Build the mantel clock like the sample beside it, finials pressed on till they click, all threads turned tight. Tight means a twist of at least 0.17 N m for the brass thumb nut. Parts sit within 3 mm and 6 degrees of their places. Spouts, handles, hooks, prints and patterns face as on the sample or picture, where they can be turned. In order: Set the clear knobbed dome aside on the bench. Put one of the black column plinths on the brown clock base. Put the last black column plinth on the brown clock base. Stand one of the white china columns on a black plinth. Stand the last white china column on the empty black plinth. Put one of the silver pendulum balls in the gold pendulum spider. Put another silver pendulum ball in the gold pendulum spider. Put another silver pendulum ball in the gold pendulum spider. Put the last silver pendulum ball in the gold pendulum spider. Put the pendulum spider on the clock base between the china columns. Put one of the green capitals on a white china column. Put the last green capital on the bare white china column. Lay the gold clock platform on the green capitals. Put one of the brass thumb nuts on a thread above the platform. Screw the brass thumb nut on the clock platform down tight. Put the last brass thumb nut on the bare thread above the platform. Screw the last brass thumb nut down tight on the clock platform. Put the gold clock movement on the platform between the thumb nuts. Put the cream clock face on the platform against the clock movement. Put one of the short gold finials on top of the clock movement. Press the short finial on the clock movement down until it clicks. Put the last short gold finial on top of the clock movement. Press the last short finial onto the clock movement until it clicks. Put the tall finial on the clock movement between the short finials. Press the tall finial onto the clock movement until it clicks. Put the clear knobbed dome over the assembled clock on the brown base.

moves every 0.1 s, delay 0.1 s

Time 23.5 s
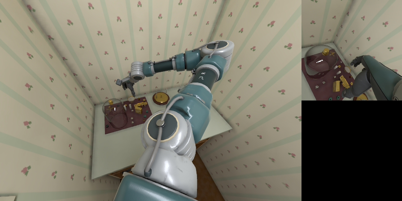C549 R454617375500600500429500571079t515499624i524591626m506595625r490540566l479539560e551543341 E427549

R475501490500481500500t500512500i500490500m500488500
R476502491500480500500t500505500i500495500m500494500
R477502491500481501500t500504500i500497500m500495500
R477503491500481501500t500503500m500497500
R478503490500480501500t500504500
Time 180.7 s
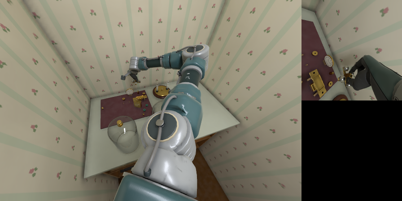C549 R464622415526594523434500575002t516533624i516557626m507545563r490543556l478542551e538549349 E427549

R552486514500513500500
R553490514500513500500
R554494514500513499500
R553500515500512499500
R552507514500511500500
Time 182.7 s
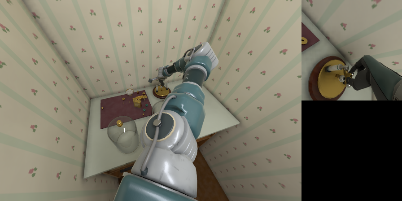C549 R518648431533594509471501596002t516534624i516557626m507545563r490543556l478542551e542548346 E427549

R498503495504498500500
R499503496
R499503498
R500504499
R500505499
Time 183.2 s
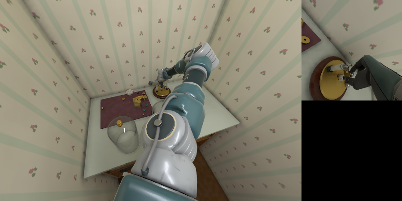C549 R517650430533593514468497595002t517534625i516557626m507545563r490543556l478542551e542548346 E427549

R500505498
R500504498t500514495
R500504498
R499505498
R499505499
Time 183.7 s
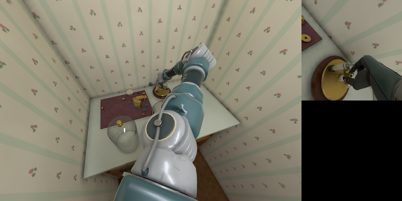C549 R517653430533593514468497595002t517534624i516557626m507545563r490543556l478542551e541550347 E427549

R500505499
R500505498
R500505498
R500505498
R500505498
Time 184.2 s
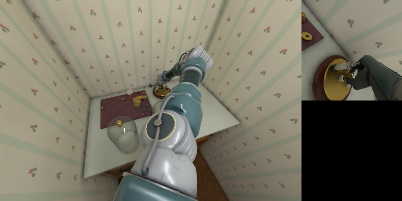C549 R517656430533593514468497595002t516534624i516557626m507545563r490543556l478542551e539551348 E427549

R500505498
R500504498
R500498499
R500498499
hold
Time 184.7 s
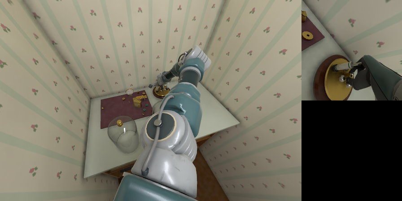C549 R517657431533593514468497595002t516534624i516557626m507545563r490543556l478542551e537552349 E427549

hold
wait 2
Rt501511497i501489496
Rt500504499i500496499
Rt500499500i500501500
Rt500499500
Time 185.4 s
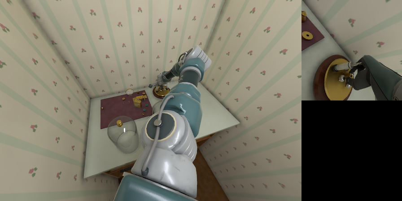C549 R517657431533593514468497595003t516533624i516558626m507545563r490543556l478542551e538552349 E427549

Rt500498500i500502500
R500500498t500498500i500502500
Rt500495500i499506500m500500502r500499501l500499501
Rt500497500m500499505r500500503l500500503
Rt499499500i499504499m500499504r500499504l500499503
Ri500501499m500499507r500497504l501498506
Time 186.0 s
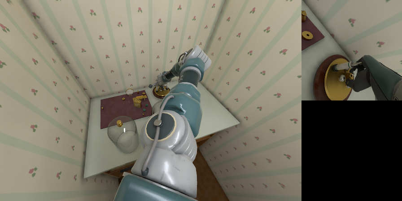C549 R517657430533593514468497595011t516528624i515565626m507544566r490543558l478541553e537552349 E427549

Rr500498505
Rm500500505r500500504l500500503
Rr500500504l500500502
Rm500500502r500500502
Rr500500502
Rt500503500i499499500r500500501l501500501
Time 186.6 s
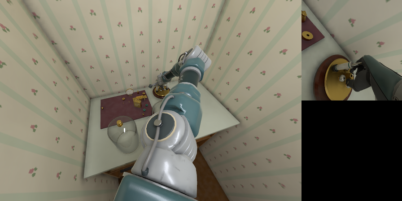C549 R517657430533593514468497595010t515529624i516565625m507543574r490540565l478539559e537552349 E427549

Rt500505500i500496500
Rt500505500
Rt500505500i500496500
Rt500499500i500496500
Rt500499499i500496500
Ri500495500
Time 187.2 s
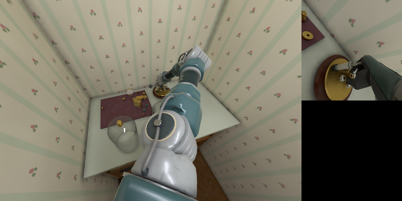C549 R517657430533593514468497595004t515533625i515561625m507543574r490540566l479539560e537552349 E427549

Rt500506499i500497499
Rt501511498i501492497m500500498r500500498l500500498
Rt501517496i502488495m500500497r500500497
Rm500500497l501500497
Ri502487495m500500497r500500497
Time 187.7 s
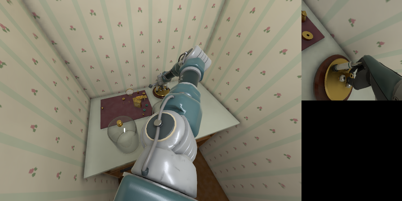C549 R517657430533593514468497595001t515534624i516558625m507543572r490540564l479539558e537552349 E427549

Rm500500497r500500497l501500497
Rt502514495m500500497
Rm500500497r500500497l500500498
R500499499500499500500m500500497l500500498
R500499498500495500500
R500499498501492500500t502515495m500500497r500501498l500501498
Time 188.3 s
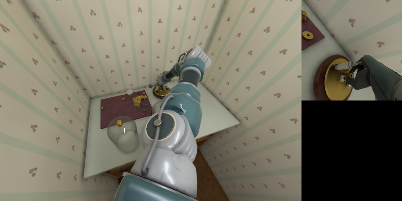C549 R517657431533593514467497594001t515534624i516558625m507544566r490540559l479539554e537552349 E427549

R500499498501494500500
hold
Rm500501498r499501498l500501499
hold
Rt501511497i502490497m500501499r500501499
Rt500504499i500497499m500499501r500500501
Rt500499500i500501500m500499501r501499501l500499501
Rt500499500i500501500
Rt500498500i500502500
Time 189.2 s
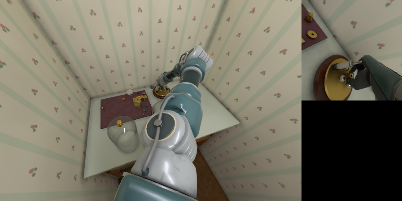C549 R517657430532593517461496592004t515533625i516560625m507544564r491541557l478540552e539551348 E427549

Rt500498500i499502500
Rt500497500i499503500
hold
Ri500502500m500501504r499500503l500500503
Ri500502500m500500504r499499504
Rm499500508r500498504
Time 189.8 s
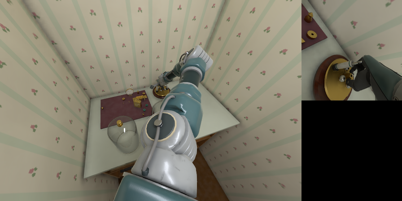C549 R517657430532593517461496592009t515529625i515563625m507544566r490541559l478540554e539551348 E427549

Rr500500505l500500502
Rm499500505
Rr500501503l500500502
Rm500500502r500500502
R500498498l500500502
R500491499l501499503
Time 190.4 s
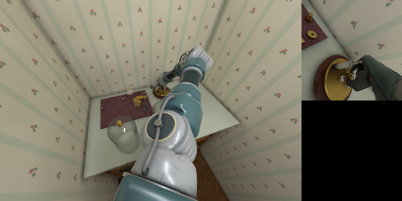C549 R517657430532593517461496592010t515529625i515565625m506543573r490540565l478540557e539551348 E427549

R500483499l501499502
R500478498
R500479498
R500486498
hold
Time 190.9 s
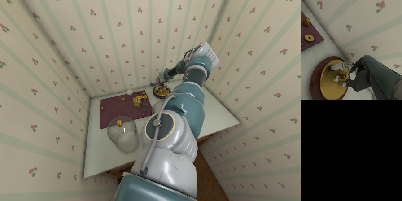C549 R517650430532593517461496592010t515529625i515565625m506543574r490540566l479539559e543548346 E427549

R499499499
hold
R500498499t500497500i499502500
R500492498t500492500i499508500
R499483497t500486500i500513500
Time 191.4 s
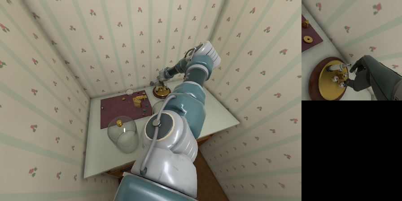C549 R517649430532593517461496592011t515529625i515565625m506543574r490540566l479539559e543547346 E427549

R497472494499503501500i500512500
R494464490498506503500i500507500
R489462483498511505500e516489488
R484467475498515507500e515493489
R480480470498517508500
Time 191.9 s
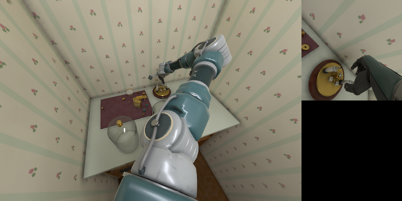C549 R515635427530595513469496595031t515515625i515579626m506544574r490540566l479539559e549540341 E427549

R479492468498518508500
R479503469498518508500
R480508470498518507500
R481511471499517507500
R482513472500518508500
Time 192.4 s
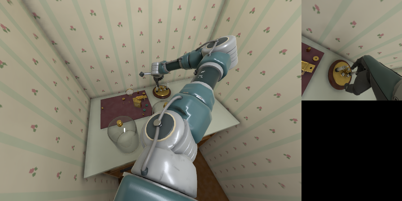C549 R505631412518598503500497600031t515515625i515579626m506544574r490540566l479539559e552540339 E427549

R483515473500518508500
R484516473501518508500
R484517473501517508500
R483519472502517508500
R483521472503518507500
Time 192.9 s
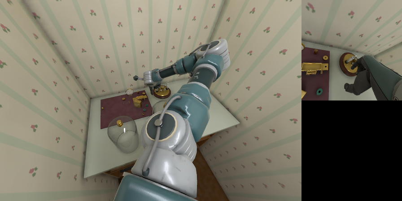C549 R496639398504600500531498595031t515515625i515579626m506544574r490540566l479539559e549544342 E427549

R482522471503518507500
R481525470503518507500
R480527468503517507500
R480528468503514505500
R482526471503510503500
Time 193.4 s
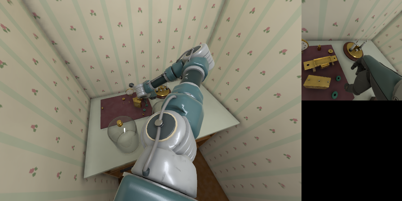C549 R486651384492599506559500581031t515515625i515579626m506544574r490540566l479539559e539550349 E427549

R486521477
R490515484
R496507491
R499502497
hold
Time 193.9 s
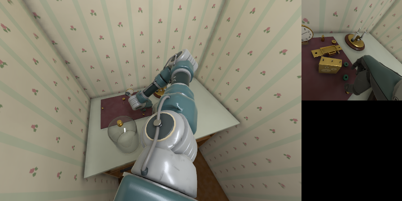C549 R479661374490599509566500575031t515515625i515579626m506544574r490540566l479539559e528557353 E427549

hold
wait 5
R499507500t500506500i500495500
R498514501
R498519501t500506500i500495500
R499517500t500505500i500494500
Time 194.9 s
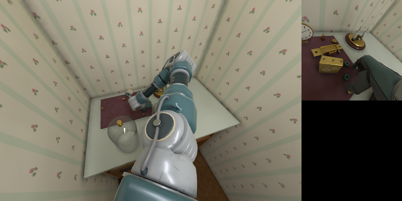C549 R479664374490599509566500575026t515519625i515575626m506544574r490540566l479539559e525558354 E427549

R500511499t500503499i500496499
Rt501507499i501492499m500500498r500501498l500500499
Rt501500500i500498500m500500501r499500500l501500500
Rt500505499i500494499m500500499r500500499l500500499
Rt501511498i501490498m500500497r500500497l500500497
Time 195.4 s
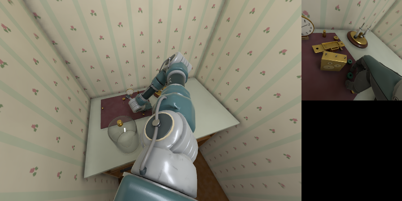C549 R478668374489599509566500575017t515524624i516568625m506543573r490540565l479539559e523560355 E427549

R501499499t500500501i500502500m500500501r500500501l500500501
R500498499i499506501m500500502
R500497499t499494501r500500502l500500502
Rt499495501r500500501
Rt500498500
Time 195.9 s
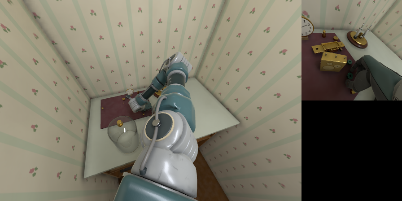C549 R478668374490599509566500575017t515525625i515569625m506543574r490540566l479539560e523560354 E427549

Rt500500499
Rt500506499i500498500
Rt500506500i500496500
Rt500504500i500496500
Rt500504500i500496500
Rt500504500i500496500
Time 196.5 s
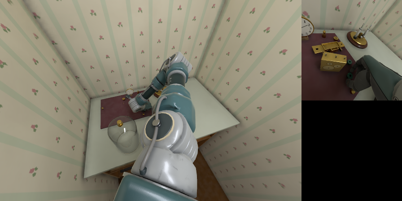C549 R478668374490599509566500575012t515528624i515566625m506543574r490540566l478539560e523560354 E427549

Ri500496500
Rt500504500i500495500
Rt500500499i500499500
Rt501506498i501494498m500500499r500500499l501500499
Rt501513496i502488496m500500497r500500497l501500497
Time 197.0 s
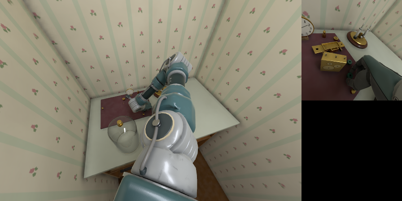C549 R478668374490599509566500576008t515531624i515563626m506543574r490540566l478539560e523560354 E427549

Rt502517495i503484494
Rt501516495m500500497r500500497l501500497
Rt501516495m500500497r500500497l501500497
Rm500500497r500500497
Rm500500497r500500497l500500498
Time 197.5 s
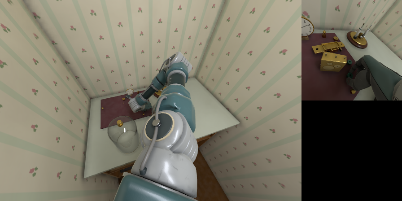C549 R478668374490599509566500575005t515532624i516561625m506544570r490540562l479539555e523560354 E427549

R501498499m500500497r500500497l500500498
R501492499
R502485501t502516495m500500497r500501498l500501498
R507477510500501501500
R513472521m500500497
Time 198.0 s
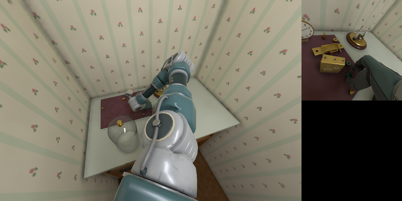C549 R479664375490599509566500575005t515532624i516561625m507544566r491540558l479540552e525558354 E427549

R518469531m500501498r499501499l500501499
R520469537e530487489
R523469540e530491487
R523469541499500500500r500501499l500501499e524491488
R524470541e519492490
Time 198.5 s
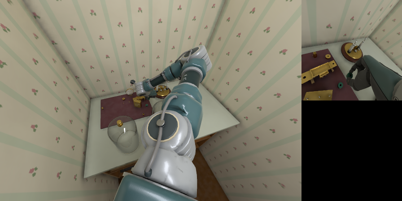C549 R488649393490599509566500575006t515532624i516561625m507545563r490541557l478541551e539551348 E427549

R523471542
R523473543r500502499
R523475543
R522480540
R520485535
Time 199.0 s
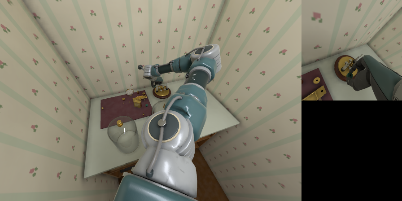C549 R500635415490599508566501575006t515532624i516561625m507545563r490543555l478542550e546548344 E427549

R515495526500499499500
R509502516
R503504506
hold
R500500498
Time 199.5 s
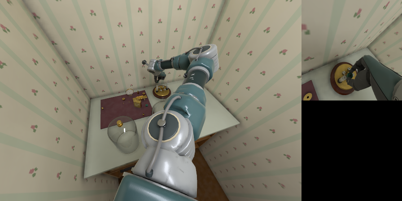C549 R506634425491599507566501575006t515532624i516561625m507545563r490543555l478542550e545548345 E427549

hold
R500499499
hold
R500500500t503516495
R500502501501500500500
R500503501
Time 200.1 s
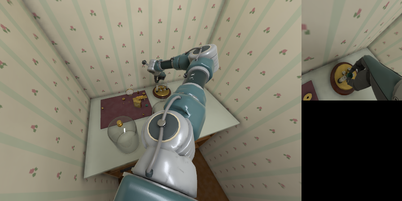C549 R506634426491599507566501575006t516532624i516561625m507545563r490543555l478542550e544549345 E427549

R500502500
R500502499
R500504498
R500505498
R500506499
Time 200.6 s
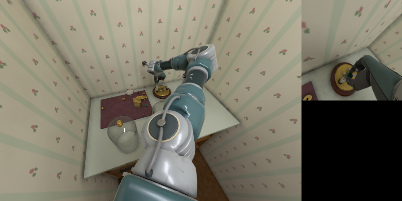C549 R506636426491599508566500575006t517532624i516561625m507545563r490543555l478542550e543549346 E427549

R500505499
R500506499
R500505499
R500505499
R500505499
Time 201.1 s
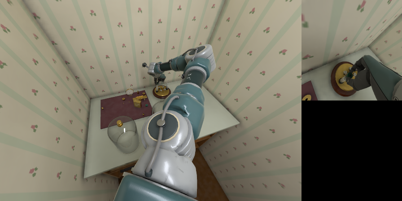C549 R506640426491599508566500575006t517532624i516561625m507545563r490543555l478542550e542550347 E427549

R500506499
R500506499
R500505499
R499505499
R499505499
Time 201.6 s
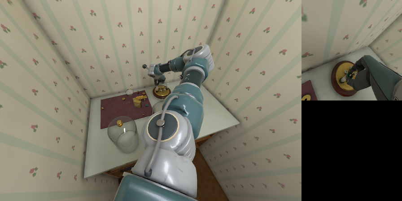C549 R506643426491599508566500575006t517532624i516561625m507545563r490543555l478542550e541550348 E427549

R500506499
R500506499
R500505499
R500499499
hold
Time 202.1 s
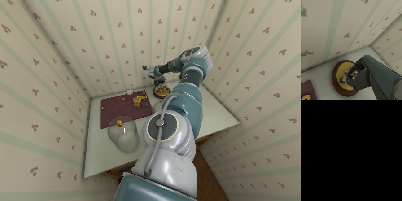C549 R506645427491599508566500576006t516532624i516561625m507545563r490543555l478542550e539551349 E427549

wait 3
Rt501517494
Rt501510497i501492498
Rt500502500i500499500
Rt500499500i500501500
Rt500498500i500501500
Rt500498500i500502500
Rt500498500i500502500
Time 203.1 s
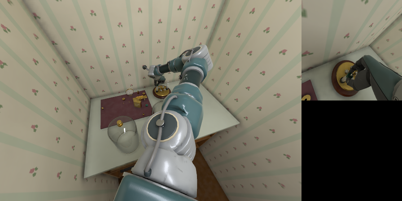C549 R506644427491599508566500576009t516530624i516563625m507545563r490543555l478542550e540550348 E427549

Rt500497500i500503500
Rt500497500m500499503r500498502l500499502
R500499499i500502500m500499507r500499504l500499503
Rt499498500i499502500m500498507r500498507l501498506
Rm500500506l501499503
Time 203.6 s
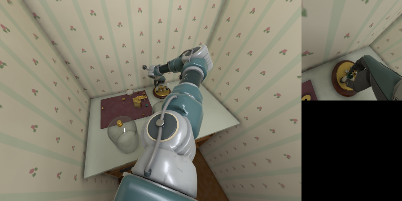C549 R506644426491599508566500576013t516527624i516566625m507544566r490542557l478541552e540550348 E427549

Rm500500505r500499503
Rm500500502r500500502l501499503
Rm500500502r500500502
hold
Rr500500502l500500502
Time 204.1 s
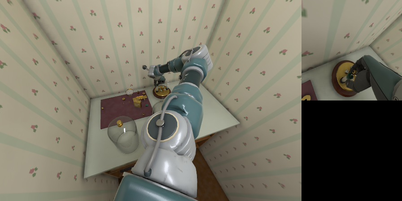C549 R506645427491599508566500576015t515525624i515568625m507543573r490541564l479539558e539551348 E427549

Rt500498500i500502500
R500494498t500492500i500508500r500499501
R500486498t500490500i500510500
R499476497
R497469494i500504500
R490478482500502500500
